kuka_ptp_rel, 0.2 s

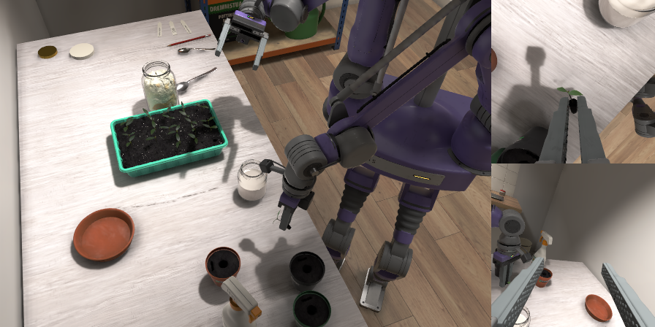R joints 96 -1 136 94 110 71, 165 -429 356, 97 24 -7, 25 -92 31, 80. L joints -44 31 128 -4 79 130, 354 -210 67, 7 -8 -99, -100 6 -7, 11. Torso joints 292. Camera 912 -49 976, -58 -28 -77, -43 90 0

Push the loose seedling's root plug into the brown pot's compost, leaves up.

R: PTP_REL {A1 -0.05, A2 0.15, A3 0.07, A4 0.00, A5 -0.05, A6 0.03}
L: PTP_REL {A1 2.35, A2 -1.55, A3 -1.50, A4 5.28, A5 -5.28, A6 -0.87}
L: GRIP(9.0)
